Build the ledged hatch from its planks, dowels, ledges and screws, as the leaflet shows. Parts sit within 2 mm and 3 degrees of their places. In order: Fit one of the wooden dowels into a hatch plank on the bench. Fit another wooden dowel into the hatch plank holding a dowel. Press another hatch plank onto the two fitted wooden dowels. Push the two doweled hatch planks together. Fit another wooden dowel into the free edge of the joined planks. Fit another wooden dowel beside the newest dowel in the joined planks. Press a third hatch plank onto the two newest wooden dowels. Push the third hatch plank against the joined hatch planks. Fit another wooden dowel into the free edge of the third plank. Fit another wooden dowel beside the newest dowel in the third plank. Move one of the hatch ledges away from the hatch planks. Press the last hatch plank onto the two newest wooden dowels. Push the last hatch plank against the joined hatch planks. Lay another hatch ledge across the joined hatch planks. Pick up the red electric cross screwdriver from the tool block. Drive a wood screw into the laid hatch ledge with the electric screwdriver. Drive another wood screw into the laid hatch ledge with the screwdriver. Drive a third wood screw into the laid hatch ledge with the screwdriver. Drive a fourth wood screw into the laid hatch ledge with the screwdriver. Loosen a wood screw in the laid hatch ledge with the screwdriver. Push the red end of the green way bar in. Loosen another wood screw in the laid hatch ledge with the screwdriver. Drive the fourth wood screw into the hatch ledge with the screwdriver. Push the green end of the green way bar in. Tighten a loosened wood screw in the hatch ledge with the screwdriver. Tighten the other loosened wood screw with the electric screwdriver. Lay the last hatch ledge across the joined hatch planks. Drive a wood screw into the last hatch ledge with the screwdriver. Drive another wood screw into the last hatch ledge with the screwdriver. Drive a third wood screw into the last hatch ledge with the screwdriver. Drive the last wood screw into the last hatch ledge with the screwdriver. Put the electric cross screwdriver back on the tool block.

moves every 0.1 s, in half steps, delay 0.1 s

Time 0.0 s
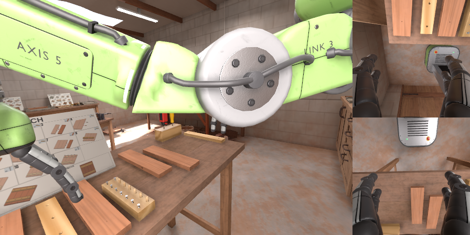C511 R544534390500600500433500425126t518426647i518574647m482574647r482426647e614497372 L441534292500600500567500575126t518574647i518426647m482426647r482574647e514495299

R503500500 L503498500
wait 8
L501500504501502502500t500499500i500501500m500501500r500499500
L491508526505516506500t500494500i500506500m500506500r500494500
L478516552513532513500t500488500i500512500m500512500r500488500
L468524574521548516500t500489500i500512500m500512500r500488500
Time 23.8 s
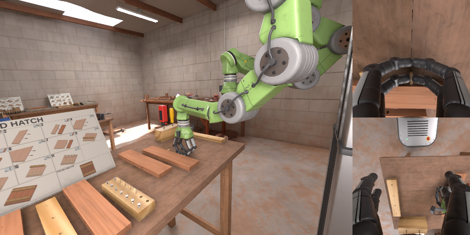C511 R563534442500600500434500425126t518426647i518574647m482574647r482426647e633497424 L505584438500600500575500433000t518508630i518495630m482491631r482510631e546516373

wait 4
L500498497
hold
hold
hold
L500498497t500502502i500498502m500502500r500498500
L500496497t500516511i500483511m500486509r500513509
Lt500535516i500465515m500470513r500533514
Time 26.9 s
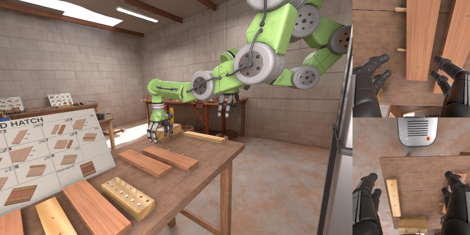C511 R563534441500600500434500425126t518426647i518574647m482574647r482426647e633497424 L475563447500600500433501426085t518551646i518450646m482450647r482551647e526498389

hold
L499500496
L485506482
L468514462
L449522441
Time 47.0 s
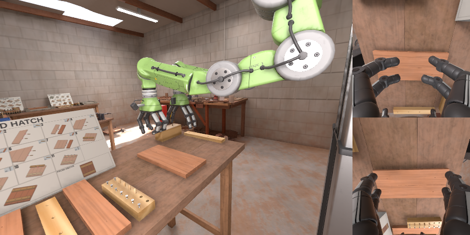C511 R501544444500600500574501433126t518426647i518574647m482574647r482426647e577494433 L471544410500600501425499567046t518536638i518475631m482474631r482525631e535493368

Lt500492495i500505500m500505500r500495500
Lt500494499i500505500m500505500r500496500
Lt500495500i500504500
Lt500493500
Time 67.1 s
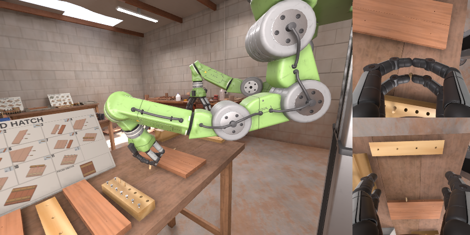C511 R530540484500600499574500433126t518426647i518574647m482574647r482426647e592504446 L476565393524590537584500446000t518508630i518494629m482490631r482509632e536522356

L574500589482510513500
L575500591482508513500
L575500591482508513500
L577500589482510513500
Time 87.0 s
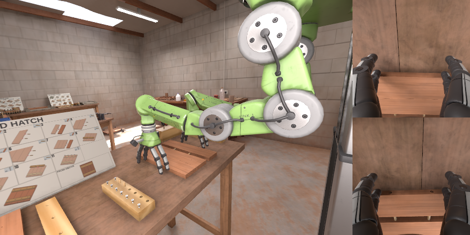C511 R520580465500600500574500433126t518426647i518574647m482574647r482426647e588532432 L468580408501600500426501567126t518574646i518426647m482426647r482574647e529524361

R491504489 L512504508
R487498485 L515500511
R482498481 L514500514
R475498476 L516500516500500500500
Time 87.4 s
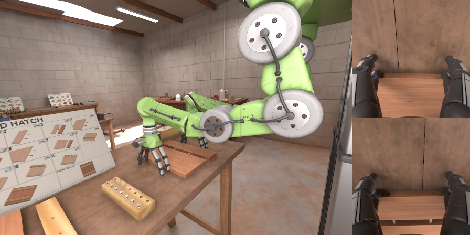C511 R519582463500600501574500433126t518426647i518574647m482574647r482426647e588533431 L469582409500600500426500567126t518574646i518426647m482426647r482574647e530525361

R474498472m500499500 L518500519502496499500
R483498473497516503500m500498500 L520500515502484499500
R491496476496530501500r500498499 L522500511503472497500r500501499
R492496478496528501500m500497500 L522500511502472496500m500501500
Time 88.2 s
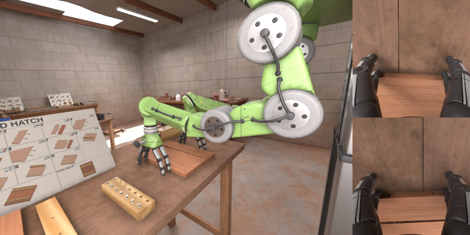C511 R516582461501600501574500433126t518426647i518574647m482573646r482425646e585532431 L469582409499600499425500567126t518575646i518426647m482427647r482574646e530525362

R484496487500474503500m500499501r500501500 L511500519503528497500
R486496483497474503500e492490499 L515500518503526497500r500501500
R486496480496482501500m500501500r500498499e492490499 L520500517502518496500
R487496475496498501500r500497499e495494497 L524500516502502496500
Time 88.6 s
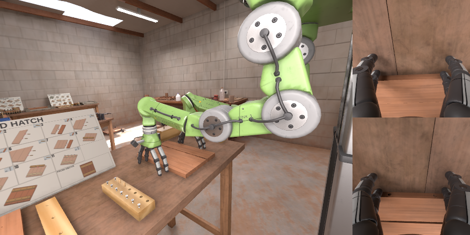C511 R515582463501600501579500438126t518426647i518574647m482573647r482429647e585531432 L468581409498600499430500572126t518575646i518426647m482426646r482572647e529524362

R491498471497512503500e498500494 L526502512502488496500r500504499
R494496474497522503500r500495498 L523502509502478496500
R495496475497528503500 L522500508502472496500m500500501r500504499
R494496477496524501500m500501499 L523502512505476496500r500501499
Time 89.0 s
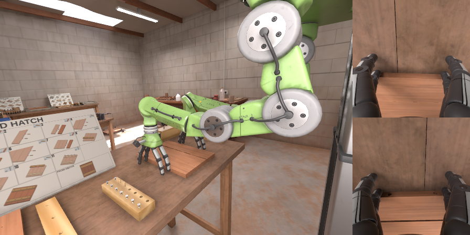C511 R516582461501600502571501429126t518426647i518574647m482573647r482426646e586532431 L469581409498600498423500563126t518575646i518426647m482427646r482575647e530525362

R488496476496516501500r500501500 L524502516505484496500r500499500
R482498478497502503500m500503499 L521504519503498495500m500498499
R482496481497488503500m500504498 L518504519502510496500m500497499
R483496486497480503500m500505498 L513502518503520497500
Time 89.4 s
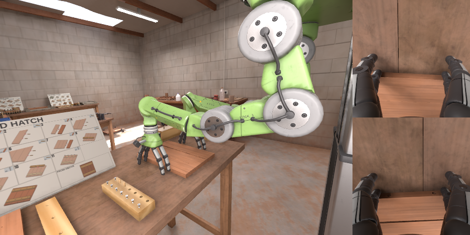C511 R516582461501600501574500433126t518426647i518574647m482572647r482426646e585531431 L469581409499600498426500567126t518575646i518426647m482428647r482575646e529525362

R486496486498472501500 L513502518503528497500m500497499
R486496483498474501500r500499500 L515502518502526496500
R485496479497482503500m500500501 L521502519502518496500m500500499
R487498475495498504500m500499501 L526504515502502496500m500501500
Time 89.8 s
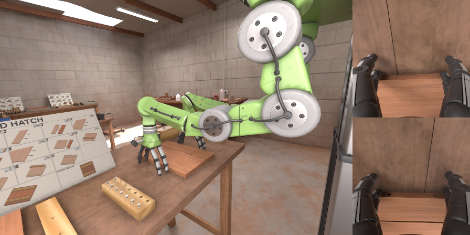C511 R515582462501600502578500438126t518426647i518574647m482576646r482428647e585531431 L468581409498600498430500572126t518575646i518426647m482425646r482572648e529525362

R490498472496512501500m500498501r500496499 L526504512502488496500r500503499
R494498474496520501500 L523502509502480496500r500503499
R495496475496526501500m500498500r500496499 L522502508503472495500r500503499
R492496475497526503500 L525502511503474495500r500501499
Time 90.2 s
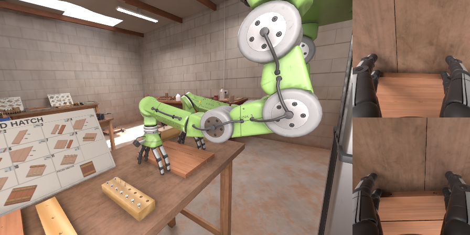C511 R515582461501600501571500430126t518426647i518574647m482575647r482425647e585532431 L469581409498600498423499564126t518575646i518426647m482427647r482574647e530526362

R488496476497518503500r500501500 L526502515503482495500
R484498477497502503500 L522504521503498495500m500498499r500499500
R482498481497488503500 L518504522503512495500m500497499
R483496486500480503500 L513502518503520497500m500496499
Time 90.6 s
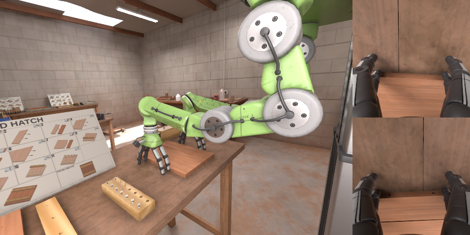C511 R515582460501600500573500432126t518426647i518574647m482572647r482425647e585532431 L469581409499600498424500566126t518575646i518426647m482429647r482574646e530525362

R483496486500472503500m500501500 L513502518503528497500
R485496482497474503500m500501500 L515502518503526497500r500501500
R485496476496482501500 L521502519502518496500m500501500
R488496473496498501500 L527502517502502496500
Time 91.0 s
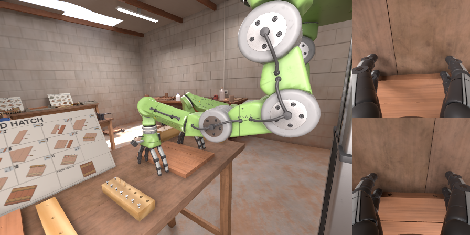C511 R515582462501600502578501437126t518426647i518574647m482574646r482428647e585531431 L468581409498600499430499572126t518575646i518426647m482424646r482571647e529525362

R490496472496510501500r500497499 L527502514502488496500r500504499
R492496475497520503500r500497499 L523502509502480496500
R495496475497526503500 L523502509503472495500r500503499
R492496475497526503500 L525502511503474495500r500501500
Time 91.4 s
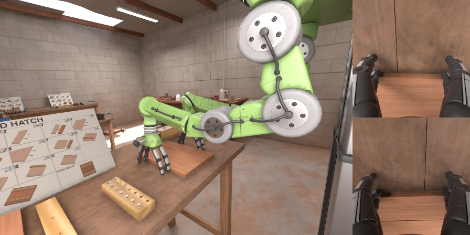C511 R515582461501600502571501430126t518426647i518574647m482574647r482426647e585532431 L469581409498600498423499564126t518575646i518426647m482427647r482575647e530526362

R488498476496518501500r500501500 L526502515503482495500r500499500
R484498477497502503500r500501500 L522502521503498495500
R482498481497488503500 L518502522505512496500m500496499
R484496484497480503500m500503499 L514502520503520497500m500496498
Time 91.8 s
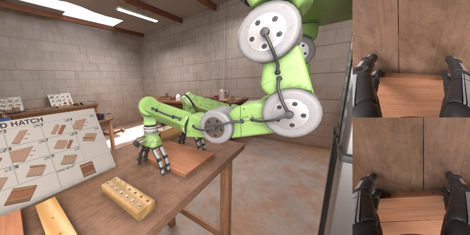C511 R515582460501600501573500432126t518426647i518574647m482572647r482426647e585532431 L469581409499600498425501566126t518575646i518426647m482429648r482574647e530526362

R484496484497472503500 L513502518503526497500m500496499
R485496482498474501500r500499500 L517502520502526496500m500499499
R485496479497482503500m500499500 L521502519502518496500m500501500
R487496475497496503500m500499500r500497499 L525502518503502495500r500504498
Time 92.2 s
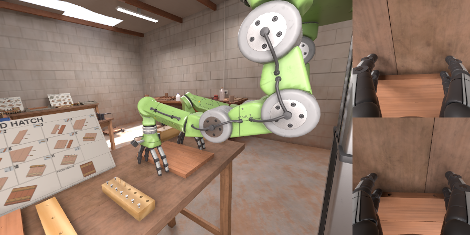C511 R514582461501600502578500437126t518426647i518574647m482575646r482428647e584531431 L468581409498600498430500571126t518575646i518426647m482425646r482571648e529525362

R491496474497510503500 L527502514503488495500
R495496475497520503500r500496498 L523502509502480496500r500505498
R495496475496528501500 L523500509502472496500
R492498475496526501500m500501500 L525502511502474496500m500499500r500501500
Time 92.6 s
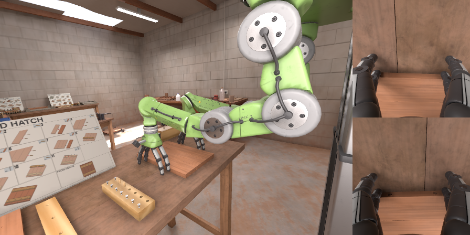C511 R515582460500600502571501430126t518426647i518574647m482573647r482426646e585532431 L469581409498600498423500564126t518575646i518426647m482427647r482575646e530526362

R487498475496516501500m500502500r500500501 L526502515503482495500
R484498477497502503500m500503499r500501501e490504498 L522502521503498495500r500498501e503494503
R483498480497488503500m500504499 L518504522505512496500m500496499
R484496484497480503500 L514502520503520497500
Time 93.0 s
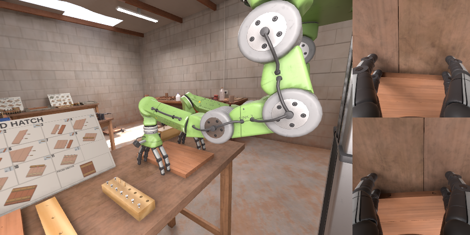C511 R514582460501600501574500433126t518426647i518574647m482572648r482425646e584532431 L469581409499600498426501567126t518575646i518426647m482428648r482575646e530525362

R486496486497472503500m500504498r500501500 L513502518503526497500m500496499
R485496482497474503500m500501499 L517502520502526496500m500499499
R485496479497480503500m500499500 L521502519m500501500
R487498475497488503500 L524502516503510495500r500503499
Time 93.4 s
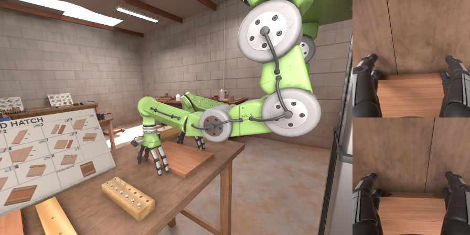C511 R514582461501600501578500437126t518426647i518574647m482575646r482428647e584532431 L468581409498600498430500571126t518575646i518426647m482425646r482571648e529525362

R490498475497494503500r500498499 L526504515503504495500r500504498
R492496478496498501500 L522502513502500496500
R495496481496500501500r500498499 L519502510500500497500
R494496484497500503500 L517502512500500497500r500503498
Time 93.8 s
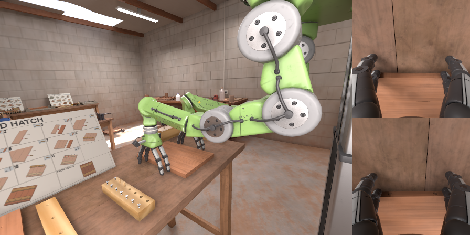C511 R514582460501600501574500433126t518426647i518574647m482574647r482426647e584533431 L469581410498600499426499567126t518575646i518426647m482426647r482573647e530525362

Lr500503499
hold
L516500510r500503499
R493496485498500501500 Lt500496500i500503500m500502500r500498499
R498496491m500502499 L511500507t500491500i500508500m500508500r500491500
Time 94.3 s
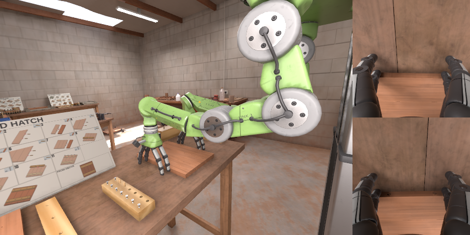C511 R514582460500600501574500433126t518426647i518574647m482573647r482426646e585533431 L469581409499600499426500567126t518574646i518426647m482427647r482574646e530525362

R503494495 L506500501t500488500i500512500m500511500r500487500
R507492499 L502496496t500489500i500511500m500512500r500485501
R509486505m500503499 L499486493502498499500t500492500i500511500m500513501r500485501
R509468505m500503499 L496460493500492500500t500494500i500511500m500512500r500486501
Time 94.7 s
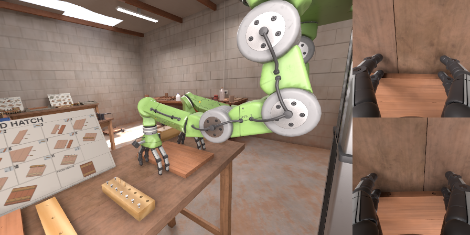C511 R515581460500600500574500433126t518426647i518574647m482573647r482425646e586532431 L469581409500600499426500567105t518561647i518440647m482437646r482561646e529525361

R511454507m500501500 L498438494497484503500t500496500i500511500m500512500r500487500
R523454515m500499500r500501500 L498438494495470504500t500496500i500511500m500512500r500488499
R540464529 L498454491491454505500t500494500i500511496m500512497r500488494
R563478544 L497470490488440505500t500492500i500511491m500512492r500487488
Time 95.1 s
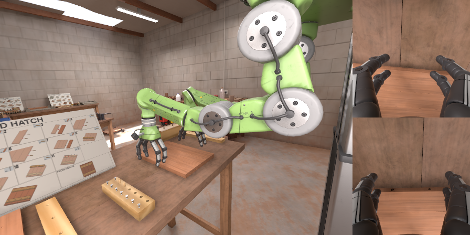C511 R518573463499600500574501433126t518426647i518574647m482574646r482426646e588529432 L468571407498600497416500554085t518554647i518453647m482452647r482545646e529520362

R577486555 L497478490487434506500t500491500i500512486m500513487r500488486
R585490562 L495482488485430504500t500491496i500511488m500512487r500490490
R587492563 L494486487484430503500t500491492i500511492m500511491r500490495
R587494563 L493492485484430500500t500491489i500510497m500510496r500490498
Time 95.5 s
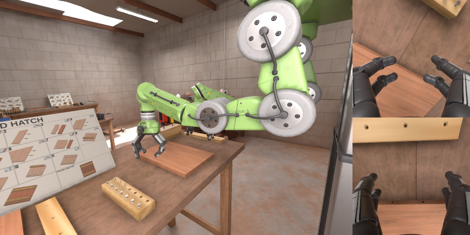C511 R534570474499600500574501433126t518426647i518574647m482574646r482426646e597528433 L467566405499599487400500510058t518543645i518469633m482469633r482530632e525518365

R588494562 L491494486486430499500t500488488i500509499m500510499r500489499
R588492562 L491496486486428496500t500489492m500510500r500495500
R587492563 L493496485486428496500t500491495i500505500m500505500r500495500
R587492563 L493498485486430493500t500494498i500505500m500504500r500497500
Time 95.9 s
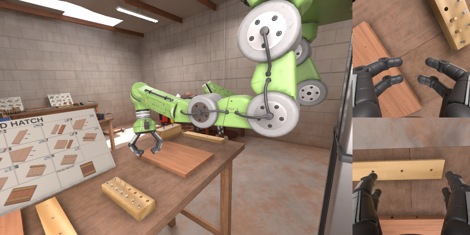C511 R551569488499600500574501433126t518426647i518574647m482574646r482426646e603526434 L465565402510597478409500459034t518529632i518478631m482480631r482520631e519514369

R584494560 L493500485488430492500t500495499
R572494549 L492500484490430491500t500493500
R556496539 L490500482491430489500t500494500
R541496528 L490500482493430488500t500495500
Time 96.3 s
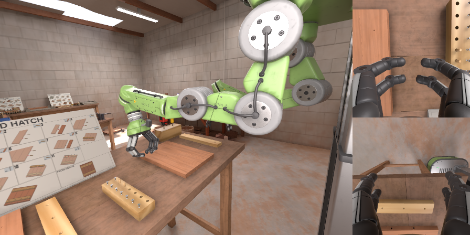C511 R567568499499600500574500433126t518426647i518574647m482574646r482426646e607525436 L464565399527594479440500420022t518521630i518483631m482483631r482517630e511508370

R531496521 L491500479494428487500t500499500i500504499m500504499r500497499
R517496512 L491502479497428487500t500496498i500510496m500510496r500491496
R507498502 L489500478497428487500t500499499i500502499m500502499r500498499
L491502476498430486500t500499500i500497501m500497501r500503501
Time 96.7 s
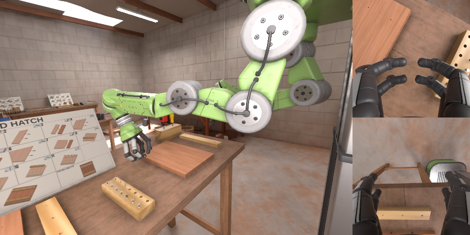C511 R572567504500600500574500433126t518426647i518574647m482574646r482426646e607524437 L462566396543590494486500401012t518517629i518488629m482488629r482512628e504505365

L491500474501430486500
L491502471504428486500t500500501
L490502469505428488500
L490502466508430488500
